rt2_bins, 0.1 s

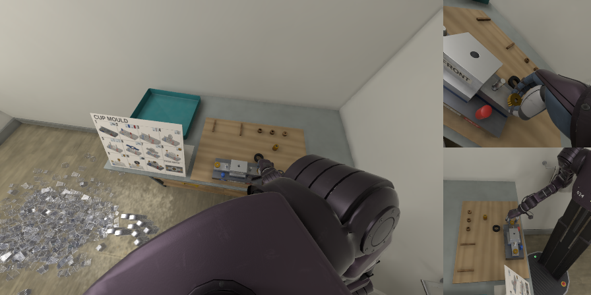R 230 -304 85, 0 0 -100, 81 -59 1, 22, tips 9 21 104, 18 55 105, 3 56 105, -10 51 103, -23 53 92. Base. Head -28 62. Camera 106 -31 770, 42 -22 -88, -47 -88 0

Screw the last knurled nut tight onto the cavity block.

0 128 128 127 129 127 151 181 128 126 128 128 130 128 127 130 128 128 130 128 128 130 128 128 128 128 128 128
